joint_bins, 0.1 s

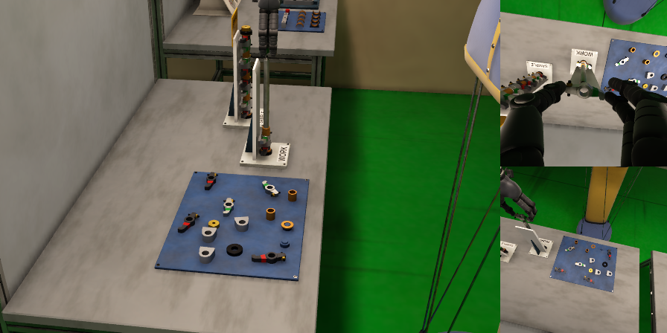R joints 108 69 -117 114 -78 1 48, 632 -494 381, 0 0 -100, 6 100 0, 73, tips 0 -44 181, 15 53 178, -15 51 183. Torso joints 900. Base. Camera 668 1320 1022, 1 -86 -51, -100 -1 0

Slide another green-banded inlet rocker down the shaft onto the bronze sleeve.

127 128 128 128 129 127 128 99 128 128 128 128 128 128 128 128 128 128 128 128 128
